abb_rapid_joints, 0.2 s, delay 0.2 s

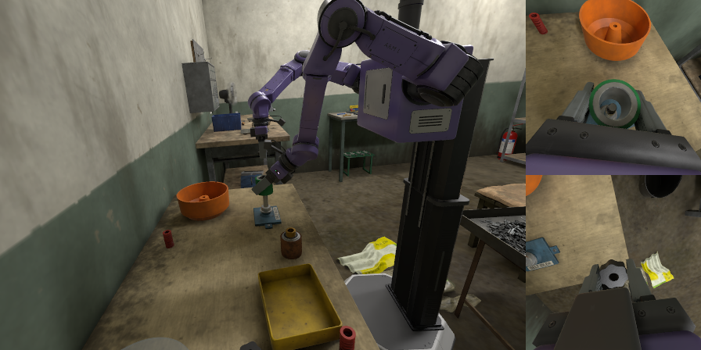R joints 117 32 47 97 92 72 -151, 521 -168 964, 0 0 -100, 1 -100 0, 42. L joints 123 5 22 118 -2 46 137, 531 79 919, 70 -25 -67, -34 -94 -1, 61. Torso joints 811. Camera 494 865 1246, 3 -94 -34, -100 -1 -7
T_ROB_R: MoveAbsJ [116.5,32.0,47.0,96.5,92.0,72.4,-150.7], vmax, fine, tool0;
T_ROB_R: g_MoveTo 41.8;
T_ROB_L: MoveAbsJ [123.4,4.9,22.5,117.9,-2.0,46.2,136.8], vmax, fine, tool0;
T_ROB_L: g_MoveTo 61.2;
Set_torso [810.9];

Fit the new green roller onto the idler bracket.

T_ROB_R: MoveAbsJ [116.6,32.1,47.0,96.7,92.0,72.5,-150.6], vmax, fine, tool0;
T_ROB_R: g_MoveTo 31.9;
T_ROB_L: MoveAbsJ [113.1,3.2,21.1,111.7,-7.9,50.7,137.9], vmax, fine, tool0;
T_ROB_L: g_MoveTo 51.1;
